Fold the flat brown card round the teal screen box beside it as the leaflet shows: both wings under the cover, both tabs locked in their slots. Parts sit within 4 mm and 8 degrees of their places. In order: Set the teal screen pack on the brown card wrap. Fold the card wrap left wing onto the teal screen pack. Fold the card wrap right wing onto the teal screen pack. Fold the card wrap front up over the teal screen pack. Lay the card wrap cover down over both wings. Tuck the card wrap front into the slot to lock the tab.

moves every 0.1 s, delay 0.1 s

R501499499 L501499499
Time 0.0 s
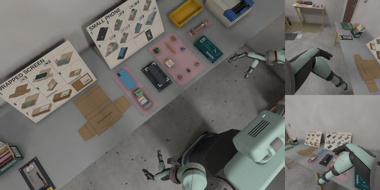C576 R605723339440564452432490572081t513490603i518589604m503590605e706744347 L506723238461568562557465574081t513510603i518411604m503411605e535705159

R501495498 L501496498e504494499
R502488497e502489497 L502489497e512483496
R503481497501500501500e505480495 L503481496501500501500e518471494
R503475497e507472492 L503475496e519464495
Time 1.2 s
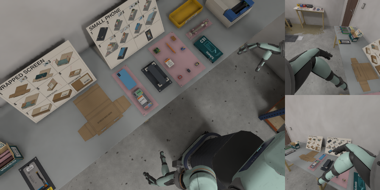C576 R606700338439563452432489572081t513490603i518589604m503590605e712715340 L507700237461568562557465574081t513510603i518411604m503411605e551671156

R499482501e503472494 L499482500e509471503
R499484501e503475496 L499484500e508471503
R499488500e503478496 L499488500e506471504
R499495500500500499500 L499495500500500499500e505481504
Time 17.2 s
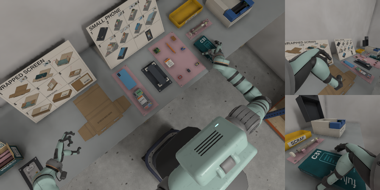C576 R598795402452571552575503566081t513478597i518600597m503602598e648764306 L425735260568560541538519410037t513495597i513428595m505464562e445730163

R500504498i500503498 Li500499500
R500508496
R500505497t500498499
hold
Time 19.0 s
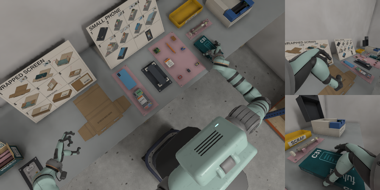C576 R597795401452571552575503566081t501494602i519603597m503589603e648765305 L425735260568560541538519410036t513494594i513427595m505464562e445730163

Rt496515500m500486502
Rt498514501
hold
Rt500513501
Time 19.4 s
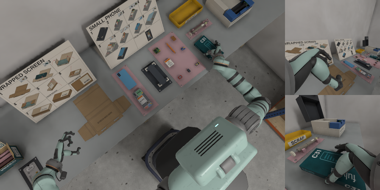C576 R597795401452571552575503566081t499498603i520605596m503591604e648765305 L425735260568560541538519410036t513494594i513427595m505464562e445730163

hold
R500498499 L501499500500501501500
R501489499 L501505502500505504500e497509510
R502477498 L500512505501509507500e496517518
R499466495500499500500e508489505 L499517507501511510500e495516521
R494462490500498500500e508489505 L500519507500512511500e495512522
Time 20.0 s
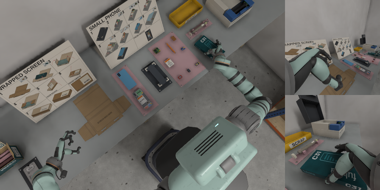C576 R598788401452571552575503566081t498498602i520605596m503590604e650762306 L425739262567565535528522406036t513494594i513427595m505464562e443736170

R483471483500495500500e504494503 L500520507500513512500e495510522
R472483477500491500500e499500501 L500520507501513512500e495508522
R467491475500490500500e497504500 L500520507501513512500
R465496474500489501500e495505501 L499520507501513512500
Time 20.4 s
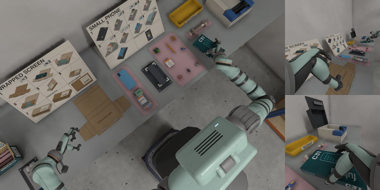C576 R590778394448571548570503571081t497498602i520605596m503591604e651761307 L424748265561575524507525403036t513494594i513427595m505464562e442739177

R464498474500489501500e493506502 L499520508501513512500
R464498474500489500500e491507503 L500519508501513512500
R465498474500489500500e490507504 L501519507500513512500
R465498474500489500500e489507505 L501520507500513512500
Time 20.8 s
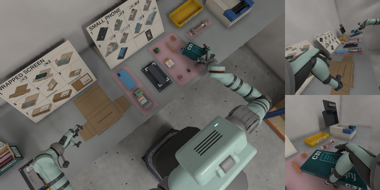C576 R574777382441571539558503582081t497498602i520605596m503590604e648764307 L423758268550585514483526405036t513494594i513427595m505464562e441742186

R464498474500489501500e487508507 L500520507501513512500
R465498474500490501500e485509507 L500520507501513512500
R465497474499489500500e483510508 L501520507501513512500
R465497475499489500500e481510509 L501519507501513512500
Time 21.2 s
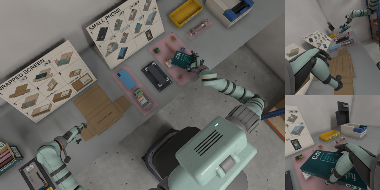C576 R558777370436571530544503590081t497498602i520605596m503590604e642768309 L423769271536593505459521411036t513494594i513427595m505464562e440744194

R465498474500489501500e480510508 L500520507501513512500
R465497474500489501500e478510508 L501520507501513512500
R465497475500489500500e475510508 L501521507501513512500
R465497475500489500500e474509508 L501522506501513512500
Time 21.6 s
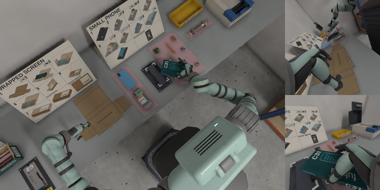C576 R542776358432571518529503596081t497498602i520605596m503590604e633773312 L422778274519598501439513422036t513494594i513427595m505464562e441747201

R465497474500490501500e473509507 L501524506501512512500
R465498474499490500500e472508506 L501525505500511511500
R465498475499489500500e471507506 L500525503500507507500
R465497474500489501500e471506506 L500523501
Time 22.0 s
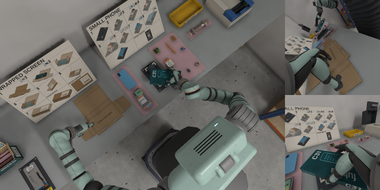C576 R526776346430571508514503599081t497498602i520605596m503590604e620777315 L421790277502600500424501435036t513494594i513427595m505464562e444751207

R465497474500489501500e470506505 L501518499
R465497474500489500500e469504505 L501511499
R465497474500490500500e468502505 L502505498
R465497475500490500500e468501504 L504500497
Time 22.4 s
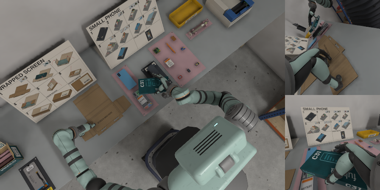C576 R507776333430571495495503600081t497498602i520605596m503590604e603780317 L421799278500600500422500437036t513494594i513427595m505464562e446754208

R465497475499489500500e469499504 L506499494
R465498475499489501500e469498504 L507499491t500499500
R465498475500490501500e469497503 L508499489
R465497475500490500500e468495502 L509499489
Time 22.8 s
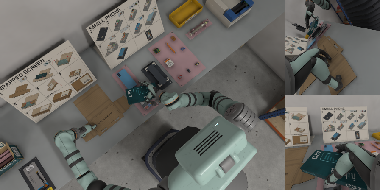C576 R493775322431571484481503598081t497498602i520605596m503590604e593780317 L423799276500600500423500437036t513494594i513427595m505464562e446755205

R465496475500489500500e469493502 L508499490i500501500
R465497475500489501500e470492502 L506499493
R466498476499490501500e470491502 L504495496
R467499477499490500500e471490501 L501490498500500499500
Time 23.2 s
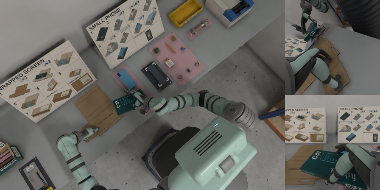C576 R477775310434571474466503594081t497498602i520605596m503590604e578777317 L426799272500600500423500437035t513494594i513427595m505464562e447756200

R469501479500491500500e474490500 L496486496502500497500
R472504480500492501500e477489502 L491484492505500494500
R476508482500493501500e480485509 L488482490507500492500
R479511485499493500500e483485510 L486482489507500492500
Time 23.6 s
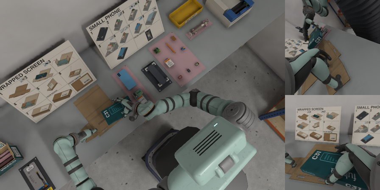C576 R463776300439571465453503588081t497498602i520605596m503591604e566773317 L424794270505600504423506437035t513494594i513428595m505464562e446754198

R482514488499494500500e486490503 L489485491506500493500
R484515489500495501500e488494498 L493489493504500495500
R484515489500496501500 L497493496502500497500
R485515489499496500500 L500496499
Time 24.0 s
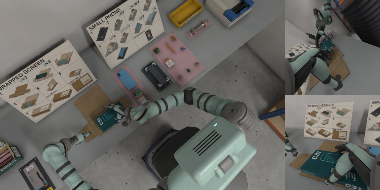C576 R454783293442571459445503583081t497498602i520605596m503591604e560768319 L419788266515598513424520438035t513494594i513428595m505464562e444751197

R488513492499496500500
R491509493500497500500
R495504497
hold
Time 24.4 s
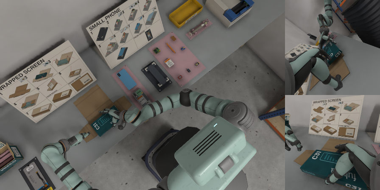C576 R447789288445571456440503580081t497498602i520605596m503591604e555767316 L418788266516598513424521438035t513494594i513428595m505464562e444751197

R502498500
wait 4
R502498500
hold
hold
